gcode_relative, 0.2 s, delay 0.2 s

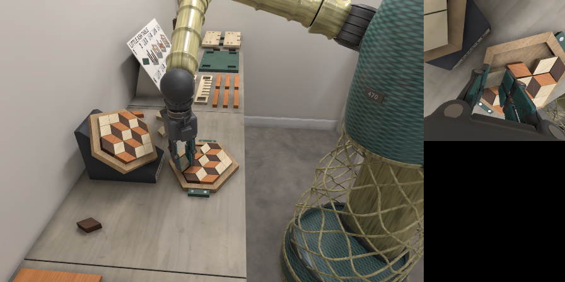R 716 -158 55, 0 -1 -100, -100 -2 0, 30. Base. Camera 900 472 584, -33 -74 -58, -92 40 0

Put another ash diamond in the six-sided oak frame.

G91 G1 X-1.4 Y-0.2 Z-2.8 A0.0 B0.0 C0.0 S20.6
